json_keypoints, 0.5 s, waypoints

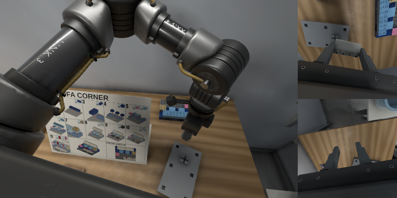R 419 -360 242, 0 0 -100, -97 -22 0, 42. L 379 -61 183, 0 0 -100, 96 -29 0, 63. Base. Head 15 52. Camera 123 18 646, 60 16 -79, 26 -97 0
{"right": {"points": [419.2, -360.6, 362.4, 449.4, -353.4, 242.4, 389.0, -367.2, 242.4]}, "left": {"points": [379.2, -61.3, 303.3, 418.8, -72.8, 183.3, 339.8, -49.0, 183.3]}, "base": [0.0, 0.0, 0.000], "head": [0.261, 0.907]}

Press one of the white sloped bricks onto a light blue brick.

{"right": {"points": [419.4, -360.3, 362.5, 449.6, -353.5, 242.5, 389.0, -366.8, 242.5]}, "left": {"points": [405.7, -56.2, 291.9, 436.7, -74.7, 171.8, 372.3, -41.0, 172.0]}, "base": [0.1, 0.0, 0.000]}
